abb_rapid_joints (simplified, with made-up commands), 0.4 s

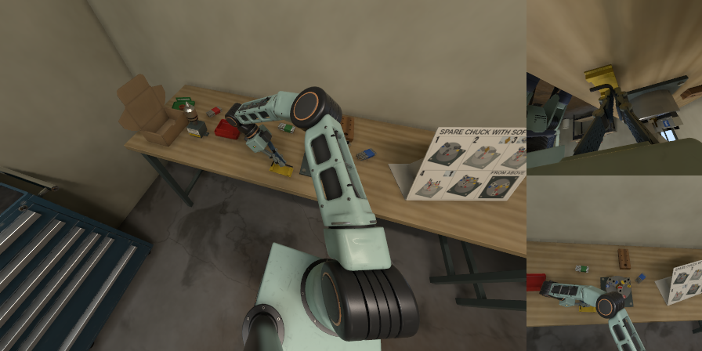R joints -21 72 43 68 -63 100 -15, 477 228 883, -3 -70 -72, 100 -5 1, 6. Torso joints 393. Base. Camera -13 156 1516, 52 17 -84, 31 -95 0
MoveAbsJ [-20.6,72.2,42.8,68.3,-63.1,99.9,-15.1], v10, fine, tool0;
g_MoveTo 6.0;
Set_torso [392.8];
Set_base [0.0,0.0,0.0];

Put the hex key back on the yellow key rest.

MoveAbsJ [-19.2,73.3,44.0,69.4,-64.6,98.4,-13.9], v40, fine, tool0;
g_MoveTo 0.0;
Set_torso [394.3];
Set_base [0.1,-0.1,0.0];
